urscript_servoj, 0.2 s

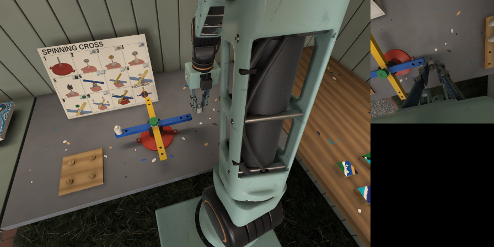R joints -9 12 -19 122 5 47 -14, 408 -59 144, 0 0 -100, 0 -100 0, 22. Torso joints 370. Base. Camera -9 115 647, 57 -16 -81, -28 -96 0
servoj([-0.1511, 0.2148, -0.3346, 2.1253, 0.0899, 0.8191, -0.2421])
rq_move(213)
set_torso([0.370])
set_base([0.000, 0.000, 0.0000])

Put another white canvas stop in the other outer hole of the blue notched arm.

servoj([-0.2050, 0.2134, -0.3050, 2.1092, 0.0895, 0.8358, -0.1583])
rq_move(232)
